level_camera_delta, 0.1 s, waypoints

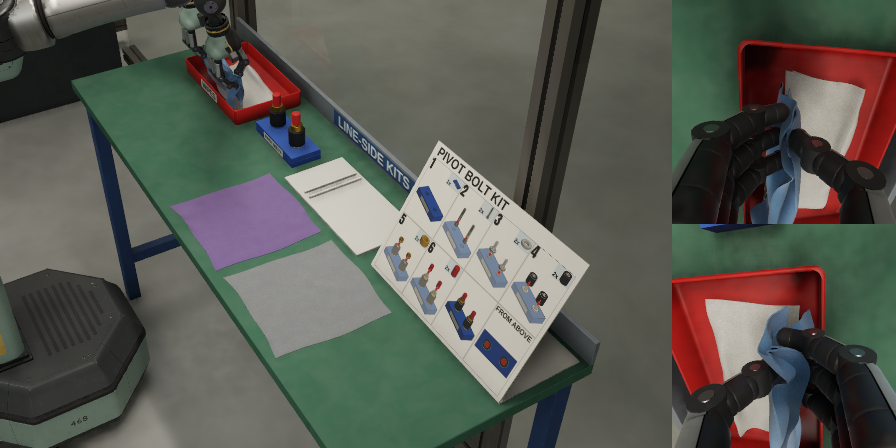R -263 1131 1929, 15 98 9, -85 18 -49, 0, tips 0 -8 143, 23 4 144, 0 9 148, -23 2 144. L -350 1132 2084, 14 99 9, 84 -17 51, 2, tips 0 12 144, 23 -5 145, 0 -8 147, -23 -2 145. Base. Camera 1224, 0 64 77, 100 0 0

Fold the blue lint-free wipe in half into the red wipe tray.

R503510501500500500500t500510495i500500500m500487495r500499500 L502510502500500500498t500488495i500503499m500510495r500504498 B500500500
